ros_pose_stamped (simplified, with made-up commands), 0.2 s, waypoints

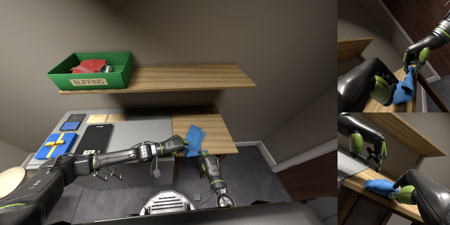R 316 -195 831, 70 9 -71, 72 -6 70, 0, tips 15 44 125, 15 67 125, 7 45 63, -10 43 56, -22 42 51. L 348 -122 867, 15 -66 -74, -16 72 -68, 0, tips 21 -44 80, 17 -48 125, 6 -43 74, -10 -40 66, -22 -38 60. Base. Camera 99 -7 1441, 67 -5 -74, -8 -100 0
right_pose: {position: {x: 0.3163, y: -0.1953, z: 0.8311}, orientation: {x: 0.661, y: 0.647, z: 0.305, w: 0.228}}
right_gripper: {position: 0.0000}
right_thumb: {thumb_x: 0.0148, thumb_y: 0.0437, thumb_z: 0.1253}
right_index: {index_x: 0.0149, index_y: 0.0674, index_z: 0.1255}
right_middle: {middle_x: 0.0066, middle_y: 0.0449, middle_z: 0.0628}
right_ring: {ring_x: -0.0101, ring_y: 0.0427, ring_z: 0.0557}
right_little: {little_x: -0.0219, little_y: 0.0420, little_z: 0.0510}
left_pose: {position: {x: 0.3477, y: -0.1216, z: 0.8669}, orientation: {x: -0.103, y: 0.926, z: -0.361, w: 0.043}}
left_gripper: {position: 0.0000}
left_thumb: {thumb_x: 0.0208, thumb_y: -0.0440, thumb_z: 0.0802}
left_index: {index_x: 0.0172, index_y: -0.0479, index_z: 0.1246}
left_middle: {middle_x: 0.0060, middle_y: -0.0435, middle_z: 0.0741}
left_ring: {ring_x: -0.0101, ring_y: -0.0403, ring_z: 0.0662}
left_little: {little_x: -0.0219, little_y: -0.0384, little_z: 0.0602}
base: {forward: 0.0000, left: 0.0000, turn_left: 0.000}

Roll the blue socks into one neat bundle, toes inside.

right_pose: {position: {x: 0.3163, y: -0.1955, z: 0.8352}, orientation: {x: 0.677, y: 0.658, z: 0.274, w: 0.184}}
right_thumb: {thumb_x: 0.0163, thumb_y: 0.0581, thumb_z: 0.1205}
right_index: {index_x: 0.0169, index_y: 0.0536, index_z: 0.1218}
right_middle: {middle_x: 0.0066, middle_y: 0.0446, middle_z: 0.0632}
right_ring: {ring_x: -0.0106, ring_y: 0.0422, ring_z: 0.0561}
right_little: {little_x: -0.0215, little_y: 0.0420, little_z: 0.0510}
left_pose: {position: {x: 0.3468, y: -0.1119, z: 0.8711}, orientation: {x: -0.103, y: 0.926, z: -0.361, w: 0.043}}
left_thumb: {thumb_x: 0.0213, thumb_y: -0.0446, thumb_z: 0.0808}
left_index: {index_x: 0.0170, index_y: -0.0479, index_z: 0.1248}
left_middle: {middle_x: 0.0059, middle_y: -0.0437, middle_z: 0.0739}
left_ring: {ring_x: -0.0101, ring_y: -0.0404, ring_z: 0.0665}
left_little: {little_x: -0.0218, little_y: -0.0384, little_z: 0.0601}
